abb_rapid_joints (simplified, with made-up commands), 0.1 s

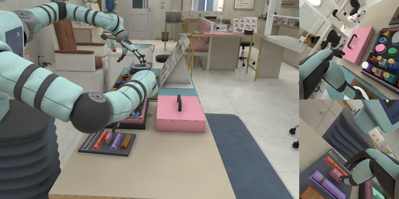R joints 62 35 -60 87 150 -120 -57, 368 -73 59, -13 5 -99, -93 34 14, 24, tips 12 21 105, 18 57 105, 3 57 105. L joints 77 90 -75 108 116 -49 5, 499 302 191, 0 0 -100, -77 64 0, 81, tips 13 27 93, 18 -106 93, 3 -107 94. Torso joints 259. Base. Camera 331 -881 466, 20 91 -35, 98 -21 2
T_ROB_R: MoveAbsJ [62.2,34.5,-59.9,87.2,150.1,-119.7,-57.1], v10, fine, tool0;
T_ROB_R: g_MoveTo 24.3;
T_ROB_R: Set_thumb [12.2,20.5,104.9];
T_ROB_R: Set_index [18.2,57.4,105.5];
T_ROB_R: Set_middle [3.2,57.4,105.3];
T_ROB_L: MoveAbsJ [77.0,90.3,-74.7,108.1,115.6,-49.3,5.1], v10, fine, tool0;
T_ROB_L: g_MoveTo 80.6;
T_ROB_L: Set_thumb [13.3,26.7,92.9];
T_ROB_L: Set_index [17.7,-105.7,93.1];
T_ROB_L: Set_middle [3.3,-107.0,94.1];
Set_torso [259.5];
Set_base [0.0,0.0,0.0];

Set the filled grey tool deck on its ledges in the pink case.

T_ROB_R: MoveAbsJ [62.0,34.3,-59.9,87.0,149.7,-119.6,-57.3], v10, fine, tool0;
T_ROB_R: g_MoveTo 24.2;
T_ROB_R: Set_index [18.2,57.5,105.5];
T_ROB_R: Set_middle [3.3,56.9,105.7];
T_ROB_L: Set_thumb [13.2,26.6,93.0];
T_ROB_L: Set_index [17.9,-105.9,92.8];
T_ROB_L: Set_middle [3.7,-107.2,93.9];
Set_base [0.1,-0.1,0.0];
